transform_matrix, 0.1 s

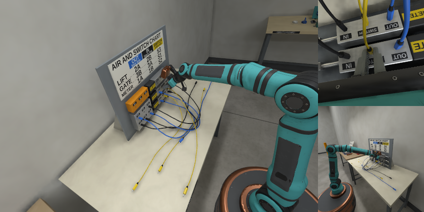R 748 -423 150, 74 -13 -67, 17 99 0, 12. Camera 409 413 756, 34 -68 -65, -93 -34 -13
matrix: -0.656 0.166 0.736 0.748 0.109 0.986 -0.125 -0.423 -0.747 -0.002 -0.665 0.150; gripper: 0.012

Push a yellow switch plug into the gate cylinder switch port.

matrix: -0.648 0.165 0.744 0.751 0.107 0.986 -0.126 -0.424 -0.754 -0.002 -0.657 0.151; gripper: 0.000
